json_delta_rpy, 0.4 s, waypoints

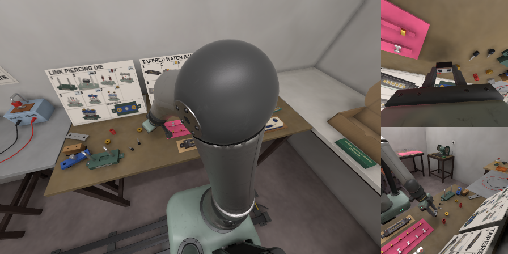R 452 234 64, 44 31 -84, -59 81 -1, 39. Base. Camera 6 133 585, 60 -14 -79, -23 -97 0

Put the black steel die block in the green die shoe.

{"arm": {"position": {"x": -11.9, "y": 45.1, "z": 28.5}, "rotation": {"roll": -12.5, "pitch": 5.7, "yaw": 24.2}, "grip": 0.00}, "base": {"forward": 0.0, "left": 0.1, "turn_left": 0.0}}
